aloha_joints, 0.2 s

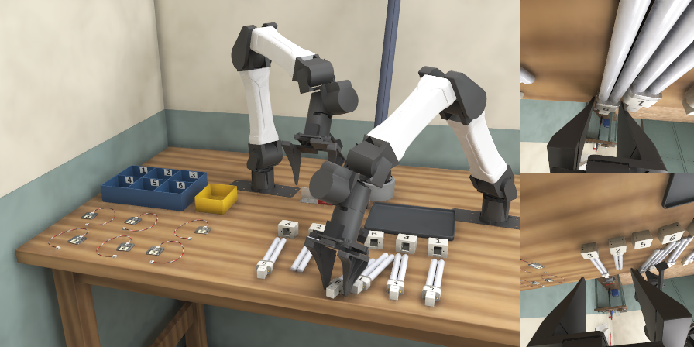R joints 59 -11 117 54 118 51, 247 -89 118, 56 0 -83, -3 100 -2, 75. L joints 33 35 87 26 101 17, 494 43 14, 54 -13 -83, 23 97 0, 41. Camera 1420 314 623, -85 -39 -36, -40 91 -4
[0.573, 0.609, 1.520, 0.455, 1.758, 0.291, 0.54, 1.025, -0.185, 2.038, 0.949, 2.065, 0.899, 1.00]

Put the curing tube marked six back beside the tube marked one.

[0.575, 0.601, 1.532, 0.453, 1.763, 0.288, 0.54, 1.025, -0.185, 2.038, 0.949, 2.065, 0.899, 1.00]
